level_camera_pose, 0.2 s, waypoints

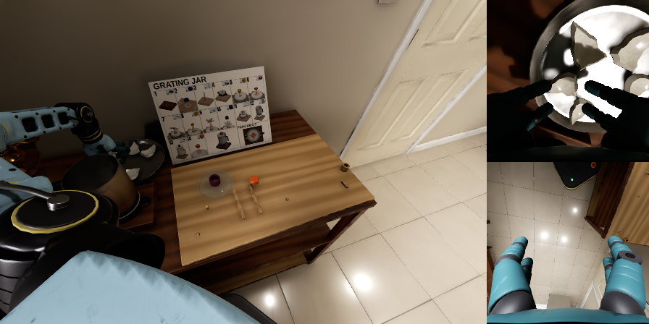R 421 137 23, 0 100 0, -48 0 88, 112, tips 19 -66 131, 19 66 131, -19 66 131, -19 -66 131. L -471 539 454, 0 100 0, 68 0 73, 39, tips 19 28 112, 19 -28 112, -19 -28 112, -19 28 112. Base. Head 33 49. Camera 578, 0 75 66, 100 0 0
R605534256500600500452500588112t500500500i500500500m500500500r500500500 L382635364500600500568500573039t500500500i500500500m500500500r500500500 B500500500 E500500

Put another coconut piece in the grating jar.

L382638363500600500569500572040
